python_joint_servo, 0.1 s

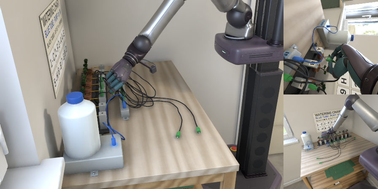R joints -26 54 -8 84 -51 -26 -14, 702 287 992, 73 -4 -68, 12 99 6, 1, tips 18 34 106, 19 57 107, 6 45 62, -10 43 55, -22 42 51. Torso joints 772. Base. Camera 682 1354 1493, -9 -89 -44, -99 13 -5
arm.servo_j([-0.446, 0.937, -0.136, 1.463, -0.894, -0.457, -0.250])
arm.gripper.move(0.001)
arm.move_thumb(0.018, 0.034, 0.106)
arm.move_index(0.019, 0.057, 0.107)
arm.move_middle(0.006, 0.045, 0.062)
arm.move_ring(-0.010, 0.043, 0.055)
arm.move_little(-0.022, 0.042, 0.051)
torso.move(0.772)
base.move(0.000, 0.000, 0.000)

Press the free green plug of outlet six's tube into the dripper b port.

arm.servo_j([-0.389, 1.009, -0.147, 1.372, -1.018, -0.552, -0.293])
arm.gripper.move(0.000)
arm.move_thumb(0.020, 0.050, 0.097)
arm.move_index(0.021, 0.042, 0.098)
arm.move_ring(-0.010, 0.042, 0.055)
